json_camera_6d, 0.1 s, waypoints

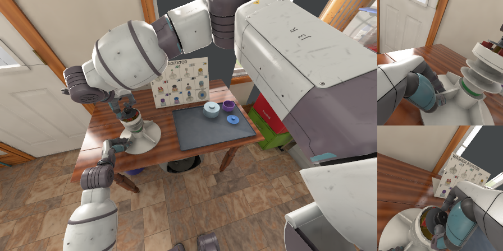R -295 -68 616, 2 63 78, 23 -76 61, 23, tips 24 28 133, 25 88 135, 9 54 93. L -343 93 704, 41 -17 90, 86 40 -32, 0, tips 21 -45 153, 29 -65 154, 6 -65 154. Base. Head -17 51. Camera 1402, 0 -63 -78
{"right": {"position": [-0.295, -0.068, 0.616], "rotation": [-0.973, -0.169, 0.157, 0.230, -0.757, 0.611], "gripper": 0.023, "thumb": [0.024, 0.028, 0.133], "index": [0.025, 0.088, 0.135], "middle": [0.009, 0.054, 0.093]}, "left": {"position": [-0.343, 0.093, 0.704], "rotation": [0.306, -0.900, -0.310, 0.860, 0.401, -0.315], "gripper": 0.000, "thumb": [0.021, -0.045, 0.153], "index": [0.029, -0.065, 0.154], "middle": [0.006, -0.065, 0.154]}, "base": [0.000, 0.000, 0.000], "head": [-0.303, 0.895]}

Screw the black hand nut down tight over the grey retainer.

{"right": {"position": [-0.294, -0.070, 0.616], "rotation": [-0.983, 0.150, -0.110, -0.186, -0.759, 0.624], "gripper": 0.024, "thumb": [0.024, 0.027, 0.133], "index": [0.025, 0.088, 0.135], "middle": [0.009, 0.054, 0.093]}, "left": {"position": [-0.343, 0.094, 0.704], "rotation": [0.308, -0.899, -0.313, 0.856, 0.405, -0.322], "gripper": 0.000, "thumb": [0.023, -0.067, 0.144], "index": [0.029, -0.055, 0.150], "middle": [0.007, -0.054, 0.148]}, "base": [0.000, 0.000, 0.000], "head": [-0.287, 0.894]}
